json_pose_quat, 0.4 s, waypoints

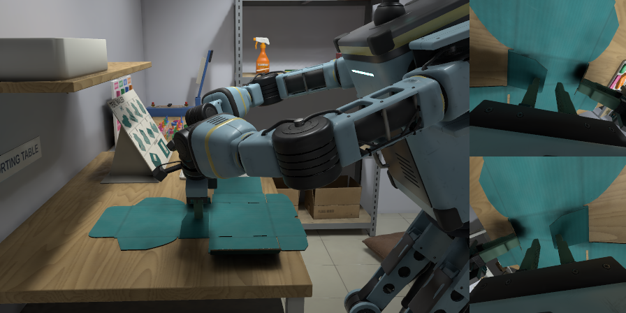R 552 -64 58, 0 47 -88, 1 -88 -47, 32. L 551 42 55, 1 -46 -89, 2 -89 46, 32. Base. Camera 476 1060 439, -1 -97 -25, -100 1 -1
{"right": {"position": [0.552, -0.064, 0.058], "rotation": [0.243, -0.970, -0.006, -0.003], "gripper": 0.032}, "left": {"position": [0.551, 0.042, 0.055], "rotation": [0.237, 0.971, 0.010, 0.005], "gripper": 0.032}, "base": [0.000, 0.000, 0.000]}

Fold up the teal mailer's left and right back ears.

{"right": {"position": [0.552, -0.067, 0.033], "rotation": [0.245, -0.969, -0.006, -0.003]}, "left": {"position": [0.550, 0.044, 0.030], "rotation": [0.238, 0.971, 0.010, 0.006]}}
